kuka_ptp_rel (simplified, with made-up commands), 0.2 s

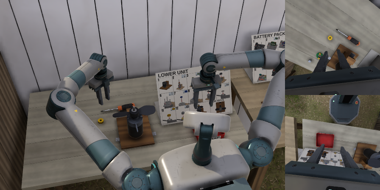R joints 121 45 -99 125 -65 89 -96, 455 -195 1108, 0 0 -100, 10 100 0, 66. L joints 115 33 -118 80 -67 81 74, 697 254 1043, 0 0 -100, 55 -84 0, 38. Torso joints 684. Camera -557 356 2287, 69 -17 -70, -27 -96 -3

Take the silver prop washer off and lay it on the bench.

L: PTP_REL {A1 2.79, A2 -0.05, A3 2.21, A4 3.02, A5 1.03, A6 2.63, A7 -2.89}
L: GRIP(37.1)
